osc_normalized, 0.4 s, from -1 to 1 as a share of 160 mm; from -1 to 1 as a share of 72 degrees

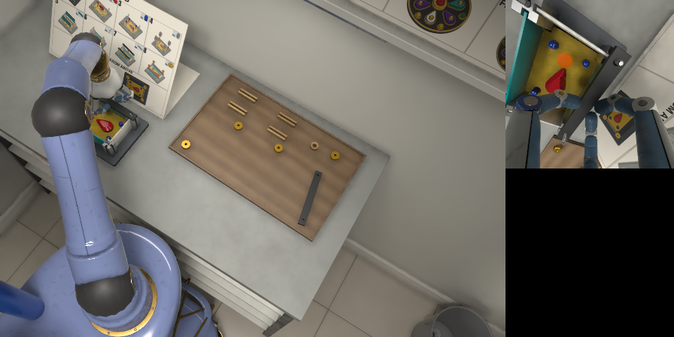R 470 361 918, 7 0 -100, 100 1 7, 19, tips 0 -23 132, 11 9 130, -11 9 130. Base. Camera 39 -266 2079, 38 15 -91, 53 -85 7

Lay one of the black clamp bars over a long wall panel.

[-0.002, 0.001, -0.014, 0.000, 0.000, 0.000, 0.95, 0.000, 0.000, 0.000, 0.000, 0.000, 0.000, 0.000, 0.000, 0.000, 0.000, 0.000, 0.000]
